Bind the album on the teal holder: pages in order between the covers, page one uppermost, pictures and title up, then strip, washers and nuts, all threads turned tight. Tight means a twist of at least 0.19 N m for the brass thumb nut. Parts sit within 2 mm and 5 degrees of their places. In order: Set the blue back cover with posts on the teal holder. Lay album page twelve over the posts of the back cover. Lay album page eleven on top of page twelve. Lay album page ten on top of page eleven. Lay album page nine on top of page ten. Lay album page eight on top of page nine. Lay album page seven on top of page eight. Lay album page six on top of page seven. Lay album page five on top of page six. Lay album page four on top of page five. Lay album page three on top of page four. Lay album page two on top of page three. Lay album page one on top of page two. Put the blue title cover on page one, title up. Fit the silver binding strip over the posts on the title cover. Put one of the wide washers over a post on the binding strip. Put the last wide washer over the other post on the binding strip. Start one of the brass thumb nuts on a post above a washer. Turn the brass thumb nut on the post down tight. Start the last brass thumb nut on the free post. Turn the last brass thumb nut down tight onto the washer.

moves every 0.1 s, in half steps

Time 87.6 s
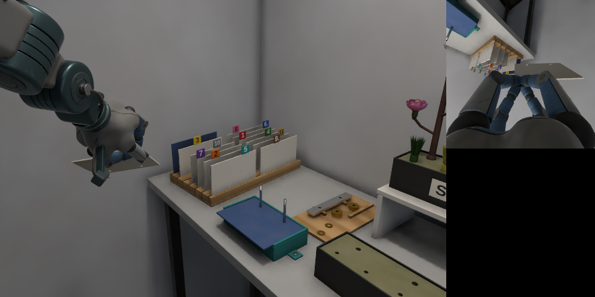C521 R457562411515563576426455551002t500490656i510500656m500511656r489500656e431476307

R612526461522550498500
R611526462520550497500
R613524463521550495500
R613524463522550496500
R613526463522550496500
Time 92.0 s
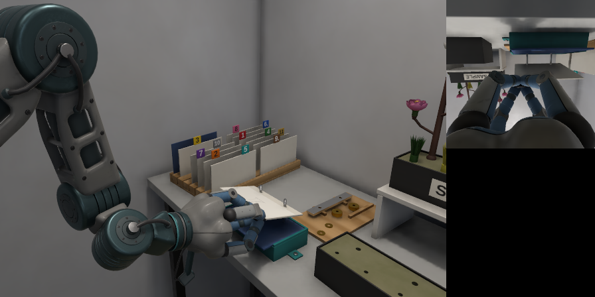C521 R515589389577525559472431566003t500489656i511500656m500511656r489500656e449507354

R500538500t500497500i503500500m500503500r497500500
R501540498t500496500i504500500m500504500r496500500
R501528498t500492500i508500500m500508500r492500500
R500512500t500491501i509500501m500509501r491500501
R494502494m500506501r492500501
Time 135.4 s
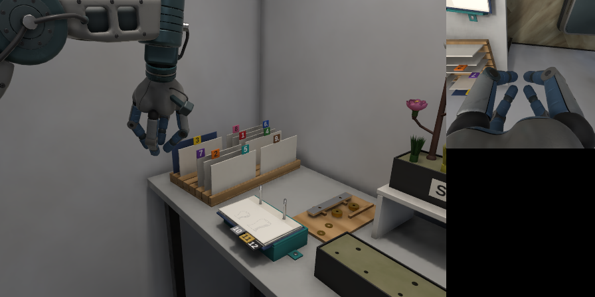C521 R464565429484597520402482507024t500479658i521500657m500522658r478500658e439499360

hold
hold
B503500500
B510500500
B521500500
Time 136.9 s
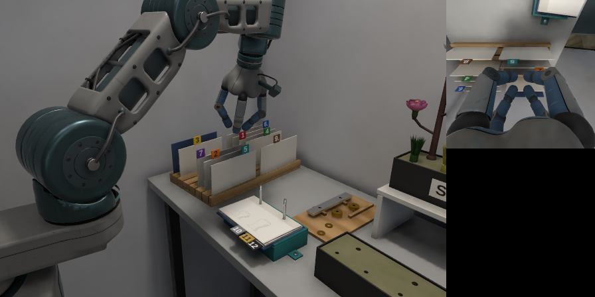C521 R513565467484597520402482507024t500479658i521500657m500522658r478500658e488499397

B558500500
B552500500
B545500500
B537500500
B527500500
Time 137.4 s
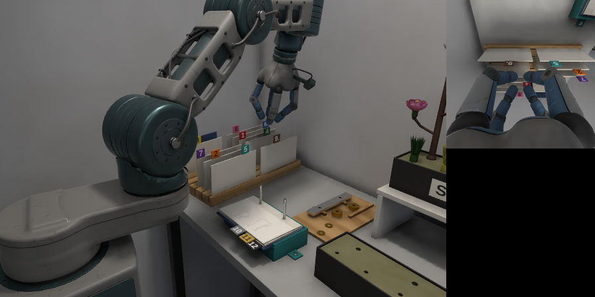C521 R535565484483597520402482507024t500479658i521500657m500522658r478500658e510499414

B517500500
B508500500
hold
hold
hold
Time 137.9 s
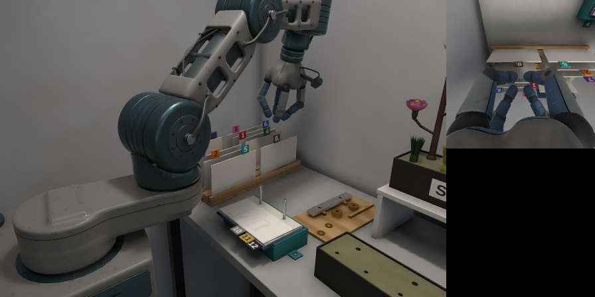C521 R539565486484597520402482507024t500479658i521500657m500522658r478500658e514499416

hold
B500500500
hold
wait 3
R502528505488500489500e485502508
R503556511476500478500e469516520
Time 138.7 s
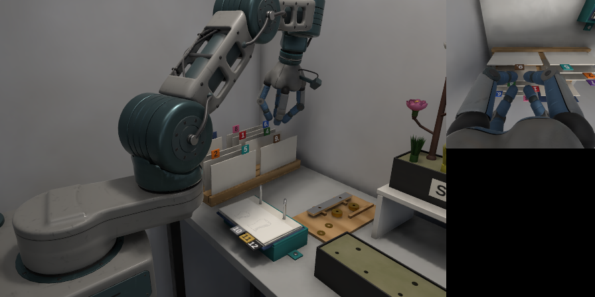C521 R539569487488598515401487508024t500479658i521500657m500522658r478500658e513499417

R499566511472500476500e461526534
R499562506476500480500
R501548503484500487500
R500534500
R500518500
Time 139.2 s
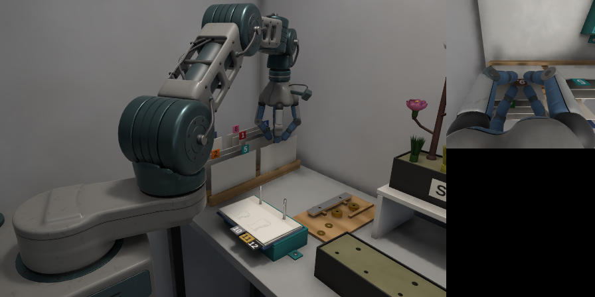C521 R540582487499600500400499509024t500479658i521500657m500522658r478500658e507506424

hold
R500502500
hold
Rt500503500i498500500m500497500r503500500
Rt500505500i495500500m500495500r505500500
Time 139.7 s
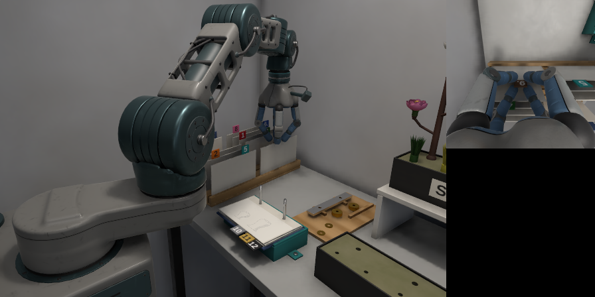C521 R540583487500600500400500509021t500480658i521500657m500520658r479500658e506506424

Rt500505500m500495500r505500500
Rt500506500i495500500m500495500r506500500
Rt500506500i495500500m500495500r506500500
Rt500506500i495500500m500495500r506500500
Rt500501500i495500500m500494500r501500500
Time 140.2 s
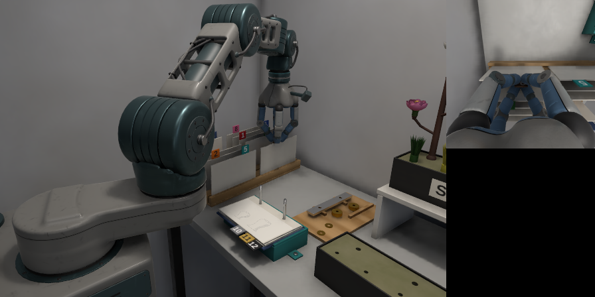C521 R540582487500600500400500509008t500487659i514500658m500514659r486500659e506506424

Rt500503499i498500499m500497499r504500499
Rt500512493i485500491m500484490r517500490
Rt500521487i473500481m500472480r530500480
Rt500524484i467500476m500466475r535500474
Rm500468476r533500475
Ri469500478r533500476
hold
R500498500m500469477
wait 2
R501484498
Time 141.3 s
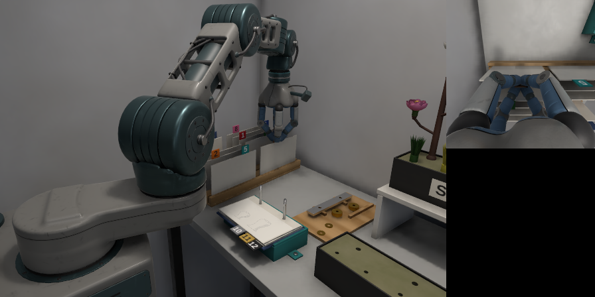C521 R540582487500600500400500509003t500490657i511500656m500511657r489500657e506506424

R501466498
R506454494509500505500
R515452485517500514500
R523450474525500520500
R524452472528500524500
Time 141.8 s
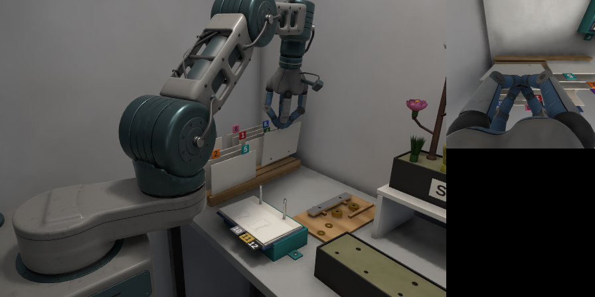C521 R543570484490599514401489508003t500490657i511500656m500511657r489500657e512501417

R519456474527500526500
R511466479521500520500e537522507
R502484483512500511500e520526513
R495498488e509514509
Re504506505
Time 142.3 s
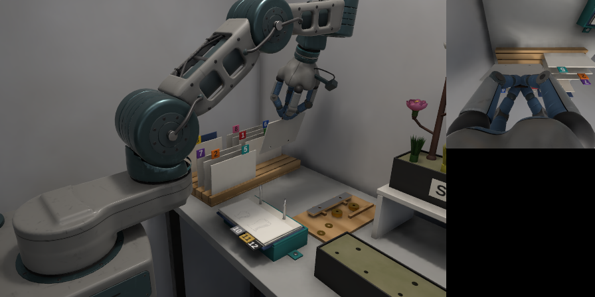C521 R545563481480594526403478506003t500490657i511500656m500511657r489500657e519503417

hold
R498502499499500502500
hold
hold
R500500500
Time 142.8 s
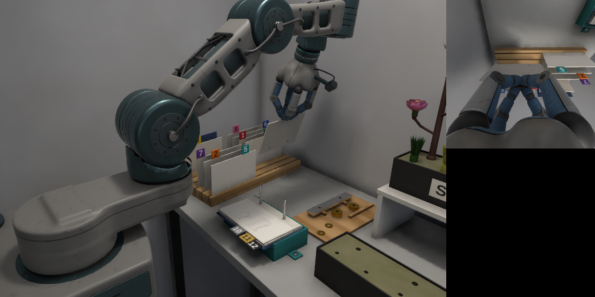C521 R545564481479594526403477507003t500490657i511500656m500511657r489500657e519504417

hold
hold
R506492494504504502500e507482470
R504484484507510504500e507468440
R505480473511514506500
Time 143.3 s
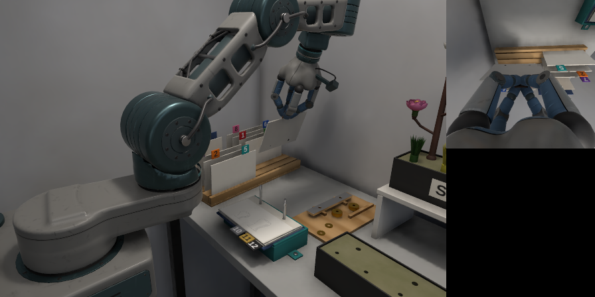C521 R545562478479593530404475510003t500490657i511500656m500511657r489500657e520500411

R502480479511514506500
R502480483511514506500
R505472471513522509500
R509460455518530512500t500522486i470499478m499469477r533499476
R507462458519528510500
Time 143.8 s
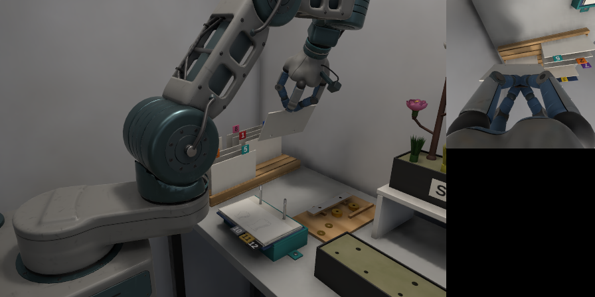C521 R547554471480587546410465526003t500490657i511500656m500511657r489500657e517491395

R505472471514520508500i470499478m499469477r533499476
R502486488506510506500i470499478m499469477r533499476
Ri470499478m499469477r533499476
Ri470499478m499469477r533499476
R500500500500500500500i470499478m499469477r533499476
Ri470499478m499469477r533499476
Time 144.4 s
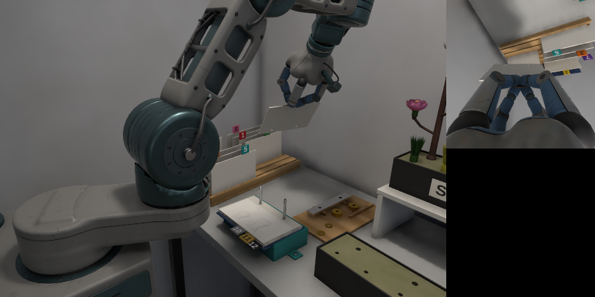C521 R547551468480584551413461530003t500490657i511500656m500511657r489500657e515488388

Ri470499478m499469477r533499476
Ri470498478m499469477r533499476 B495500500
Ri470498478m499469477r533498476 B487500500
Ri470498478m499469477r533498476 B476500500
Ri470498478m499469477r533498476 B467500501
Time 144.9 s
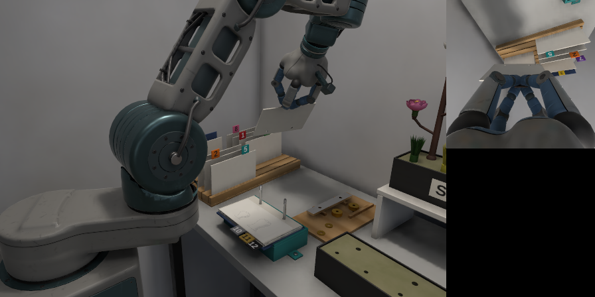C521 R541551464480584551413461530003t500490657i511500656m500511657r489500657e511488385

Ri470498478m499469477r533498476 B458500501
Ri470498478m499469477r533498476 B450500501
Ri470498478m499469477r533498476 B444500501
Ri470498478m499469477r533498476 B440500501
Ri470498478m499469477r533498476 B436500501
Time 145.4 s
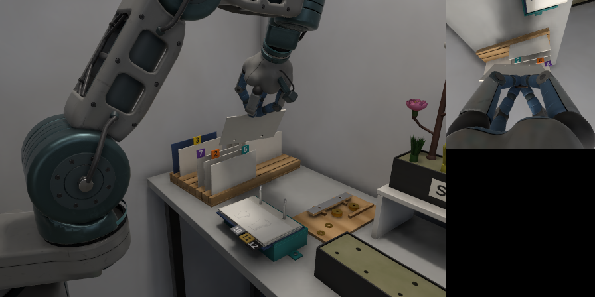C521 R517551446480584551413461530003t500490657i511500656m500511657r489500657e488488368

Ri470498478m499469477r533498476 B434500501
Ri470498478m499469477r533498475 B434500501
Ri470498478m499469477r533498475 B436500500
Ri470498478m499469477r533498475 B439500500
Ri470498478m499469477r533498476 B443500501
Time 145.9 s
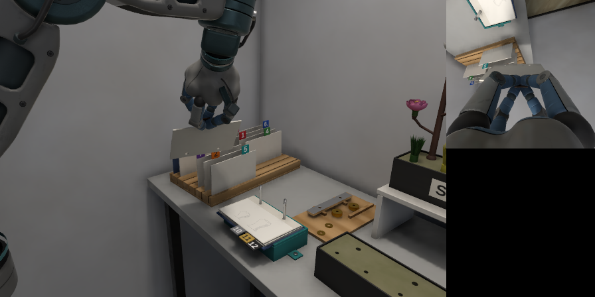C521 R488551425480584551413461530003t500490657i511500656m500511657r489500657e459488347

Ri470498478m499469477r533498476 B449500501
R500500500i470498478m499469477r533498475 B457500501
Ri470498478m499469477r533498475 B466500500
Ri470498478m499469477r533498475 B475500500
Ri470498478m499469477r533498475 B484500500
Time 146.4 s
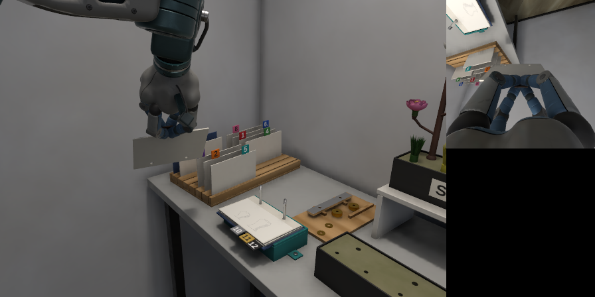C521 R472551413480584551413461529003t500490657i511500656m500511657r489500657e442488333

Ri470498478m499469477r533498475
Ri470498478m499469477r533498475
Ri470498478m499469477r533498475
Ri470498478m499469477r533498475
Ri470498478m499469477r533498475
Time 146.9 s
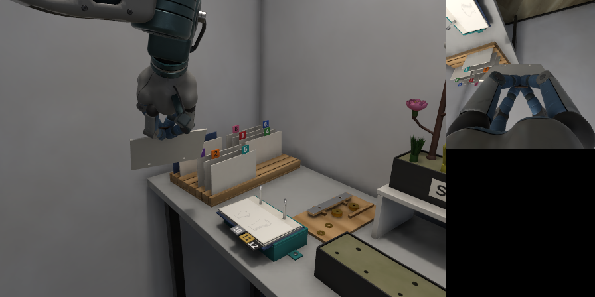C521 R472551413480584551413461529003t500490657i511500656m500511657r489500657e440488332

Ri470498478m499469477r533498475
Ri470498478m499469477r533498475
Ri470498478m499469477r533498475
Ri470498478m499469477r533498475
Ri470498478m499469477r533498475
Ri470497478m499469477r533498475
R508506498507512499500i470497478m499469477r533498475
R522518496515530497500i470497478m499469477r533498475
